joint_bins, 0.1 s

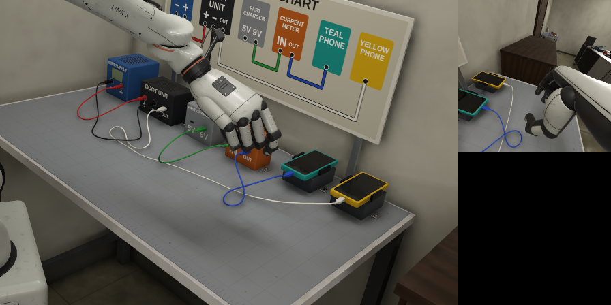R joints -18 0 118 -75 61 112, 634 18 176, 42 3 -91, 33 -93 13, 38, tips 21 26 165, 21 107 167, 9 62 105, -14 57 94, -30 55 85. Torso joints 400. Base. Camera 60 -885 674, 45 78 -44, 89 -43 14

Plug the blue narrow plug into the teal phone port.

done
